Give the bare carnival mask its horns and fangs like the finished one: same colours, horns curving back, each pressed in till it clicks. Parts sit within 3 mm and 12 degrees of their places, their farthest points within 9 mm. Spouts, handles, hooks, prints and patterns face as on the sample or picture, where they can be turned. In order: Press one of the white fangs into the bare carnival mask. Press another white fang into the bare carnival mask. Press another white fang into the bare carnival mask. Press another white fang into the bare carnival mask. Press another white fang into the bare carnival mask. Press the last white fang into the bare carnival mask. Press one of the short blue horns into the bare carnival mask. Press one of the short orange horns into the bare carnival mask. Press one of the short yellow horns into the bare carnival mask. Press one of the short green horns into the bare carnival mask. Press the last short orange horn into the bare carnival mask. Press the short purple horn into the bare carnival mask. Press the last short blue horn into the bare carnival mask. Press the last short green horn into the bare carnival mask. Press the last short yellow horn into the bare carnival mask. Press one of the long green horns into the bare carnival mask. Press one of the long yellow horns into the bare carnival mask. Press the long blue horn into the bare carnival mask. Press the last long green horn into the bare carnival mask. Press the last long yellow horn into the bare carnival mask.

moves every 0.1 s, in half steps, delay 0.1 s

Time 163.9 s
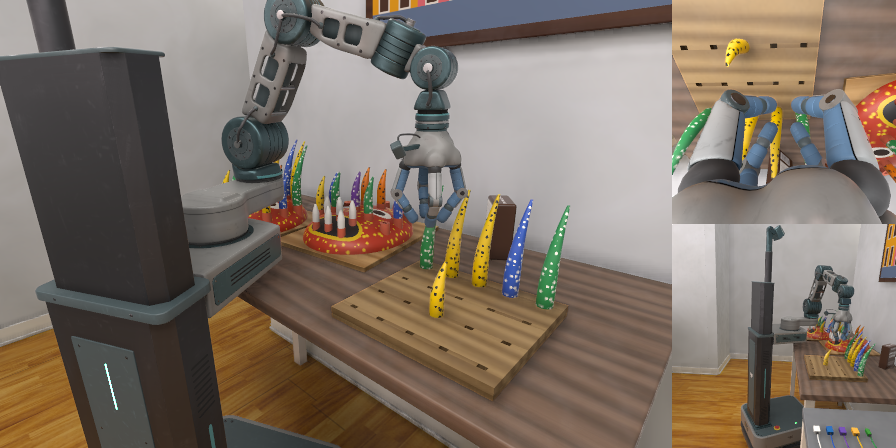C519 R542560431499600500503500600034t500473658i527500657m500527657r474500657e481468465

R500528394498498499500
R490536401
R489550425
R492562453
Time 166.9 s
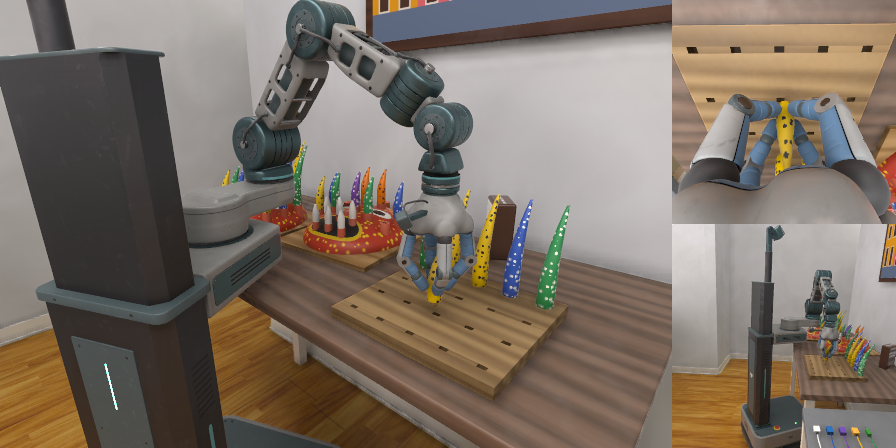C519 R539580408500600500502500600018t500482657i520500656m500520657r482500656e492476447

R464474589502498501500
R465478596501496503500t500517491i474500485m501472484r524500485
R466480597t500518491i473500484m501471483r525500485
R471480597500496500500t500520489i470500481m501468480r528500482
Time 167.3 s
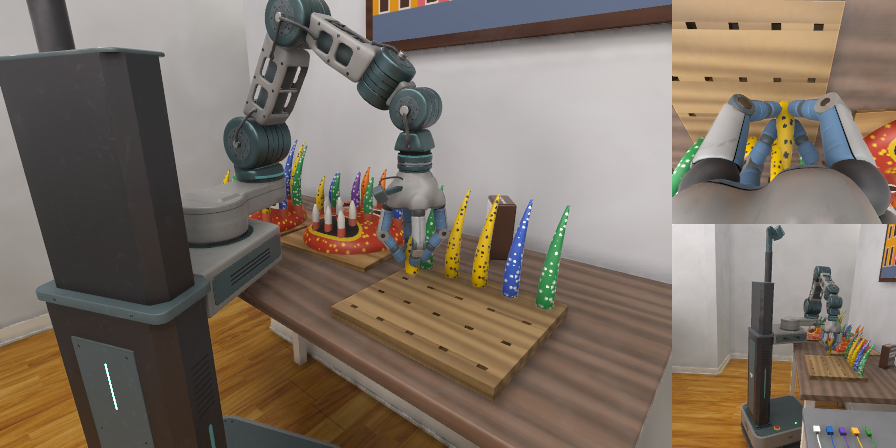C519 R532574427500600500500500600018t500482657i520500656m500519657r482500656e481469460

R474480599t500521488i468500480m501467479r529500480
R481480600502496501500m501467479
R489478602m501467479
R496478601502496501500
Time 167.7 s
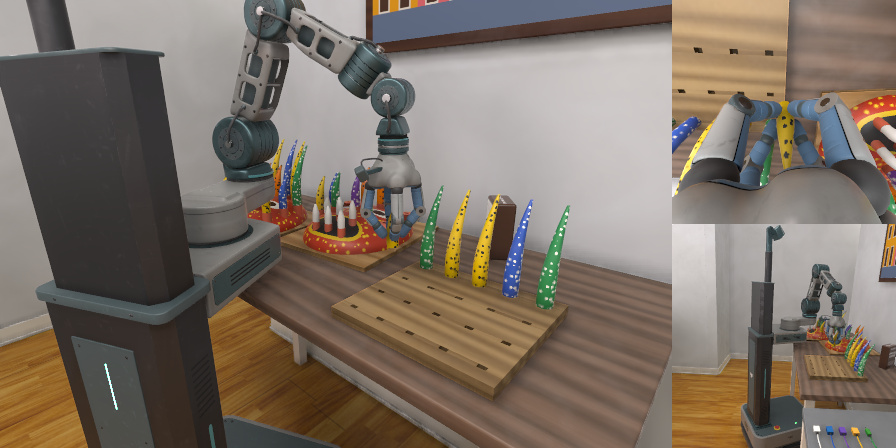C519 R526570448501600500498500600018t500483656i520500656m500519657r483500656e470465471

R499480603
R504480603500496500500
R509482601500496500500
R512484600502496501500
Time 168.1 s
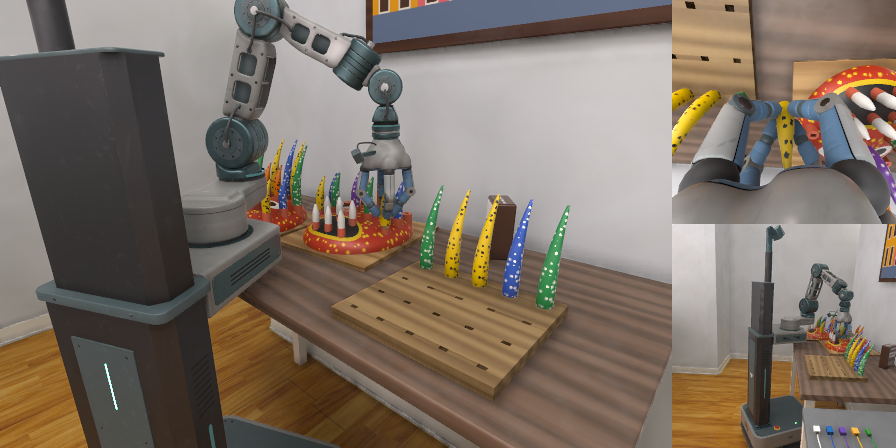C519 R526565470501600500495500600018t500483656i520500656m500519657r483500656e463464479

R513490590504498502500m501467479
R509498574m501467479
R506506555504500500500m501467479e506514514
R503512533m501467479e509512509
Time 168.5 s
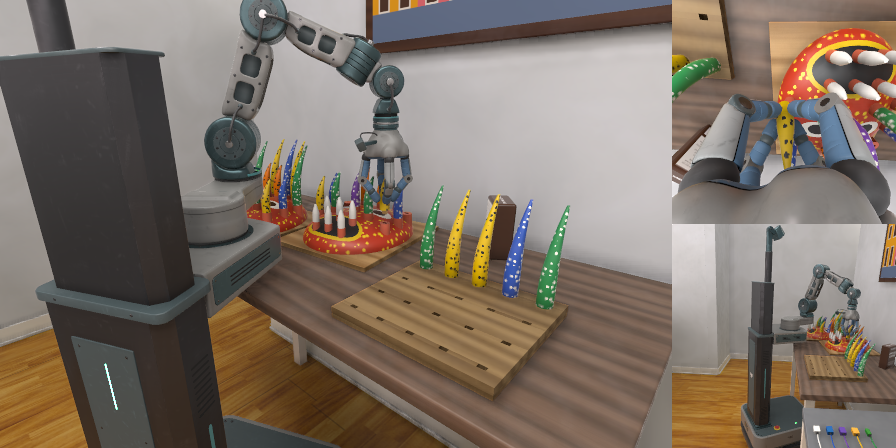C519 R528563490500600500494500600018t500483656i520500656m500519657r483500656e464465484

R501510516t500520489m501467479
Rm502467479
Rm502467479
Rm502467479
